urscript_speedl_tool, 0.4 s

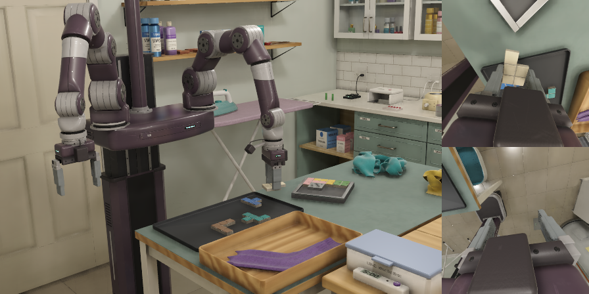R -402 461 1398, 0 100 0, -77 0 -64, 94. L 155 587 1735, 0 100 -1, 26 -1 -97, 51. Base. Camera 656, -1 25 97, 100 4 0

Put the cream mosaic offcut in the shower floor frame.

speedl(in_tool([0.000, -0.001, 0.000, 0.00, 0.00, 0.00]), a=5) # right
rq_move(0) # right
speedl(in_tool([0.206, -0.027, 0.004, -0.01, 0.00, -1.45]), a=5) # left
rq_move(145) # left
set_base([0.000, 0.000, 0.000])
